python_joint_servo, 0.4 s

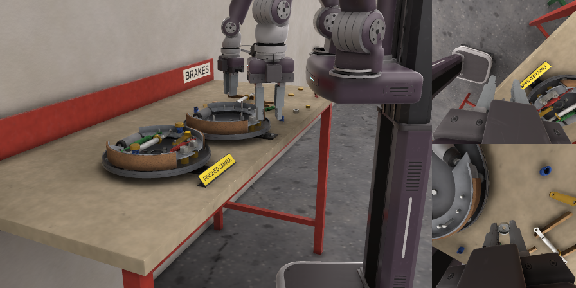R joints 1 15 37 103 -2 23 -34, 397 -197 941, 2 -1 -100, 57 -82 2, 23. L joints 40 14 12 125 1 29 56, 292 384 1014, 1 0 -100, 99 13 1, 32. Torso joints 752. Base. Camera 345 1343 1269, 7 -94 -32, -100 -6 -2
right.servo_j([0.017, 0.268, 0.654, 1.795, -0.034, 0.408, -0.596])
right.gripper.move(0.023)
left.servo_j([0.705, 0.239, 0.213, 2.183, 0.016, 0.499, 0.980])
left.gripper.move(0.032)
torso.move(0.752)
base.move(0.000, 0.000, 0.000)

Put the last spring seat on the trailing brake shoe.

right.servo_j([-0.263, 0.192, 0.660, 1.876, 0.006, 0.411, -0.747])
right.gripper.move(0.000)
left.servo_j([0.704, 0.240, 0.213, 2.182, 0.016, 0.499, 0.981])
